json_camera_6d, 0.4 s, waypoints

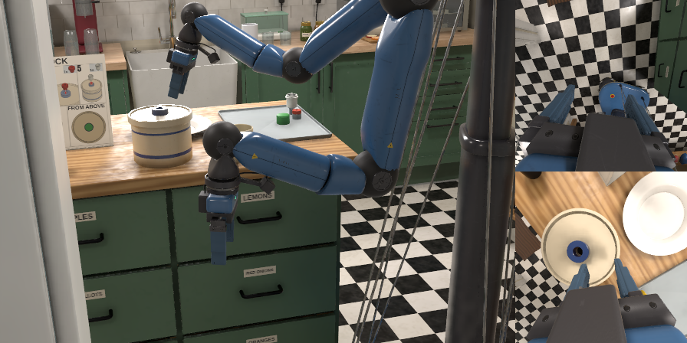R -234 -232 1921, -27 88 38, 19 -34 92, 48. L -70 152 1341, -1 94 34, 10 -34 94, 94. Base. Camera 638, -3 -94 -35
{"right": {"position": [-0.234, -0.232, 1.921], "rotation": [-0.945, -0.319, 0.076, 0.190, -0.342, 0.920], "gripper": 0.048}, "left": {"position": [-0.070, 0.152, 1.341], "rotation": [-0.995, -0.048, 0.092, 0.103, -0.336, 0.936], "gripper": 0.094}, "base": [0.000, 0.000, 0.000]}

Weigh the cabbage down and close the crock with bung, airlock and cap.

{"right": {"position": [-0.124, -0.253, 2.022], "rotation": [-0.897, -0.333, 0.290, 0.399, -0.329, 0.856], "gripper": 0.048}, "left": {"position": [-0.070, 0.151, 1.341], "rotation": [-0.995, -0.049, 0.092, 0.103, -0.335, 0.936], "gripper": 0.094}, "base": [0.000, 0.000, 0.001]}
